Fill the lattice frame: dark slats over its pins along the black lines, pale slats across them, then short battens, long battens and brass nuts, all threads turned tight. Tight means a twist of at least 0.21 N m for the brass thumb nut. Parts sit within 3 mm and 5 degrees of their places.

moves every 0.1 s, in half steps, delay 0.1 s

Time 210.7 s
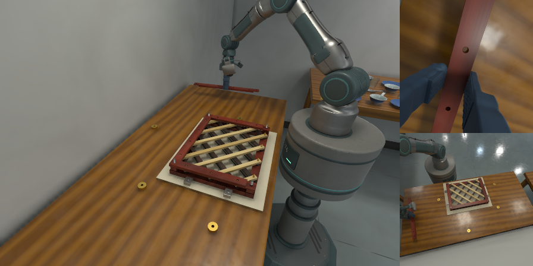C534 R544625554498599489481489403029e591506499

R521480373498466500500
R523492373498466498500
R522496374498464498500
R521496375498464500500
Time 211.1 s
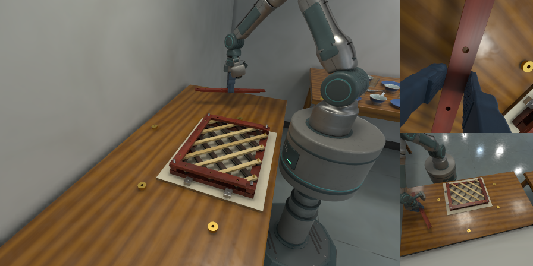C534 R548621529501599488504488401029e594494484

R522496374498466500500
R522496374498466500500
R521498373498466499500
R521498374498466499500
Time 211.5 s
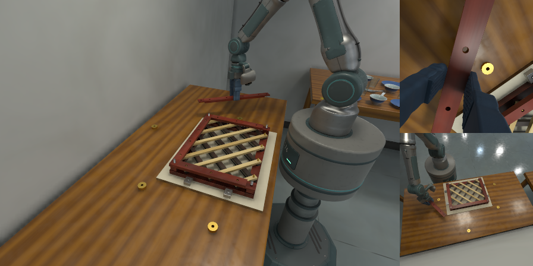C534 R552621501504599489531488406029e598485468

R520496375498466499500
R521496375498466499500
R521498375498466499500
R521498374497466501500
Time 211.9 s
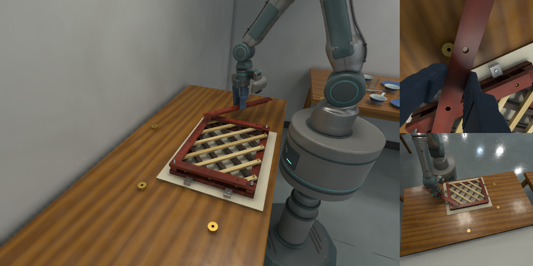C534 R555621479507599490550488414029e600481458

R519498374497464500500
R521496376497464500500
R519498376499466499500
R519498375497466500500
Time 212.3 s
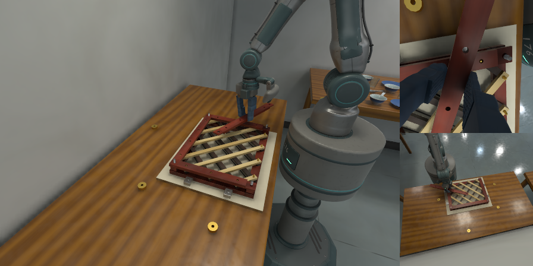C534 R559621454510599492569488429029e603478446

R519498374497466500500
R520498376497466500500
R519498380497468499500
R516500392496470498500
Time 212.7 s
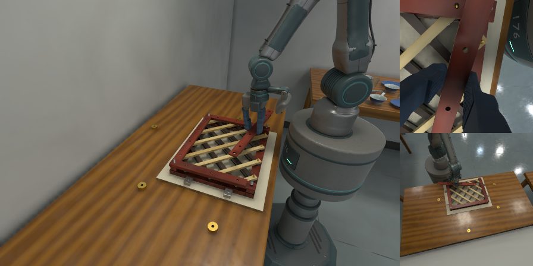C534 R563621427512599496586488450029e606477434

R514502411497476499500
R508506442496484500500
R504508471
R500506489497498499500
